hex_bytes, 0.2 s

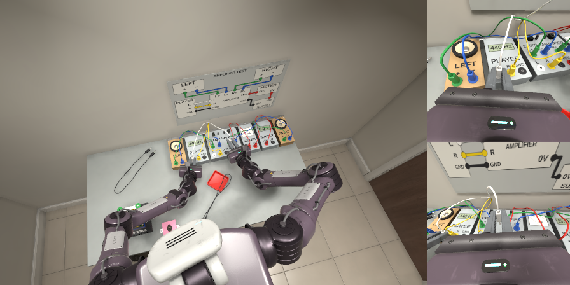R 91 1103 564, -37 32 87, 92 0 39, 11. L -108 1203 503, 2 49 87, 100 0 -3, 11. Base. Camera 2067, 0 89 45, 100 0 0

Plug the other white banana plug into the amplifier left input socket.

800800800800800800FED8068027EB800800800FFF800800800
